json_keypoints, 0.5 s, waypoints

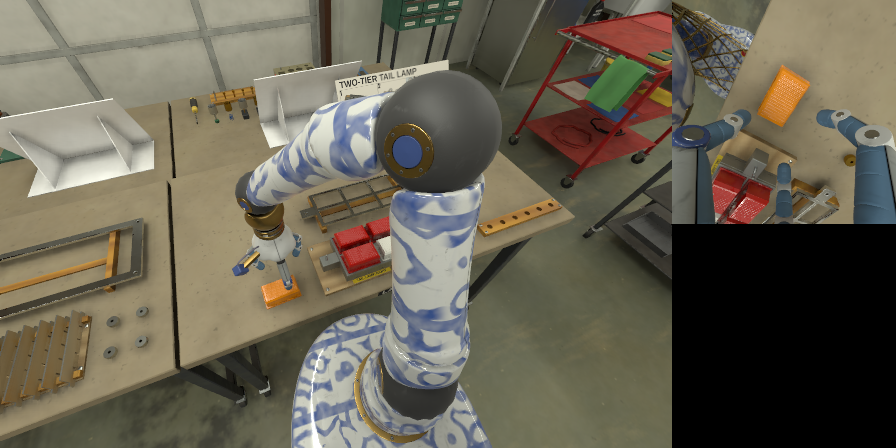R 367 170 948, -1 0 -100, 99 16 -2, 84, tips 0 -50 147, 43 25 146, -43 25 147. Base. Camera 12 132 1548, 59 -16 -79, -26 -97 0
{"arm": {"points": [368.8, 170.3, 1068.4, 315.8, 161.9, 949.2, 418.3, 178.1, 947.7], "thumb": [0.0, -50.0, 146.9], "index": [43.0, 24.7, 146.4], "middle": [-43.3, 25.1, 146.6]}, "base": [0.0, 0.0, 0.000]}

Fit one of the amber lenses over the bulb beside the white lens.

{"arm": {"points": [359.9, 192.5, 1035.4, 307.1, 184.8, 916.1, 409.6, 201.1, 914.8], "thumb": [0.0, -50.1, 146.9], "index": [42.4, 24.7, 146.5], "middle": [-43.6, 25.3, 146.6]}, "base": [0.0, 0.3, 0.000]}
